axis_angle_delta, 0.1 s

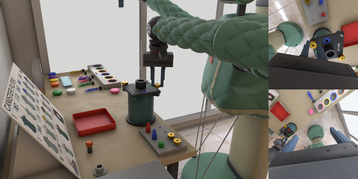R 609 -122 459, 0 0 -100, -9 -100 0, 110. L 496 237 175, 0 0 -100, 97 -23 0, 24. Base. Camera 674 1056 481, -10 -92 -37, -99 11 -1

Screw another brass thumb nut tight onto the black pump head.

right position: 0.0 0.0 0.0
left position: 0.0 0.0 0.3; gripper: 1.4
base: 0.0 0.0 0.0
